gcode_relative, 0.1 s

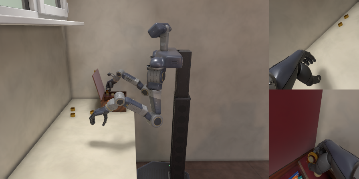R 568 -406 923, 26 22 -94, 65 -76 0, 22, tips 15 21 124, 16 71 125, 6 45 63, -10 43 56, -22 41 51. L 448 338 932, 18 -1 -98, -98 3 -18, 49, tips 15 -15 125, 21 -79 125, 4 -79 125, -13 -80 121, -28 -82 109. Base. Camera 69 1541 1542, 11 -95 -29, -99 -12 0

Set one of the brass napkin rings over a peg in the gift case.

T1 G91 G1 X0.7 Y-0.7 Z-2.1 A0.0 B0.0 C-0.4 S6.8
T2 G91 G1 X0.0 Y0.0 Z0.0 A0.0 B0.0 C0.0 S49.3
